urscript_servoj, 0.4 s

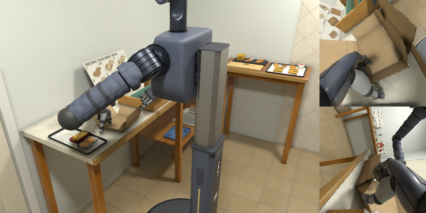R joints 51 72 -102 122 -11 14 9, 335 -130 930, 52 45 -72, -37 88 28, 43, tips 15 7 124, 15 87 126, 6 43 74, -10 40 66, -21 39 60. L joints 48 42 -76 105 64 -56 -17, 431 92 883, -3 15 -99, -24 96 15, 57, tips 15 3 125, 15 -95 126, 6 -43 75, -10 -40 66, -21 -39 59. Torso joints 809. Base. Camera -469 1006 1591, 47 -77 -43, -86 -51 -2
servoj([0.8844, 1.2510, -1.7865, 2.1313, -0.1971, 0.2457, 0.1594]) # right
rq_move(140) # right
set_thumb([0.015, 0.007, 0.124]) # right
set_index([0.015, 0.087, 0.126]) # right
set_middle([0.006, 0.043, 0.074]) # right
set_ring([-0.010, 0.040, 0.066]) # right
set_little([-0.021, 0.039, 0.060]) # right
servoj([0.8379, 0.7261, -1.3332, 1.8342, 1.1165, -0.9716, -0.2941]) # left
rq_move(103) # left
set_thumb([0.015, 0.003, 0.125]) # left
set_index([0.015, -0.095, 0.126]) # left
set_middle([0.006, -0.043, 0.075]) # left
set_ring([-0.010, -0.040, 0.066]) # left
set_little([-0.021, -0.039, 0.059]) # left
set_torso([0.809])
set_base([0.000, 0.000, 0.0000])

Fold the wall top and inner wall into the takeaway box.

servoj([0.8194, 1.2088, -1.6847, 2.0193, -0.1810, 0.4166, 0.0047]) # right
rq_move(141) # right
set_index([0.014, 0.087, 0.125]) # right
set_ring([-0.010, 0.040, 0.065]) # right
servoj([0.8392, 0.7164, -1.3440, 1.8207, 1.1100, -0.9882, -0.2929]) # left
rq_move(106) # left
set_index([0.016, -0.093, 0.126]) # left
set_little([-0.020, -0.039, 0.059]) # left
set_base([0.000, 0.000, -0.0001])
